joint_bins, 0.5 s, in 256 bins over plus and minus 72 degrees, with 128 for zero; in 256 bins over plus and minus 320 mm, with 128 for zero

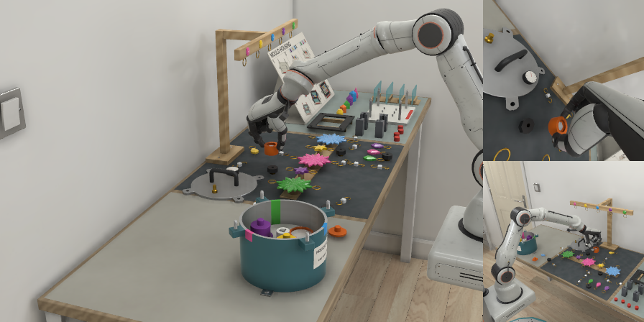R joints 9 25 93 -38 27 3, 755 -161 75, 0 -37 -93, 100 -1 1, 22, tips 21 35 176, 21 94 178, 9 62 91, -14 58 81, -31 59 73. Torso joints 374. Base. Camera -49 1576 790, 43 -82 -37, -89 -45 -3

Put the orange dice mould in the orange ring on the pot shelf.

106 110 142 102 153 159 13 128 128 128 128 128 128 128 128 127 128 129 128 128 128 127 128 128 128 128
